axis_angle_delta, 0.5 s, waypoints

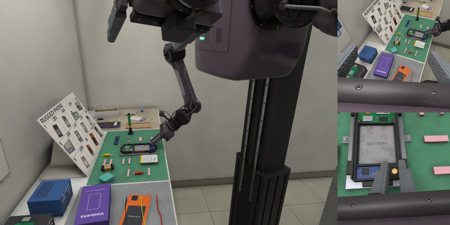R 185 -445 32, 69 -26 -67, -25 -96 12, 14. L 353 173 556, 15 -88 -45, -99 -11 -13, 110. Base. Camera 452 545 562, -32 -89 -34, -94 34 0

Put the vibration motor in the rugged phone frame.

right position: 0.0 -0.1 1.0; gripper: 1.4
left position: 0.0 0.0 0.0
base: 0.0 0.0 0.0
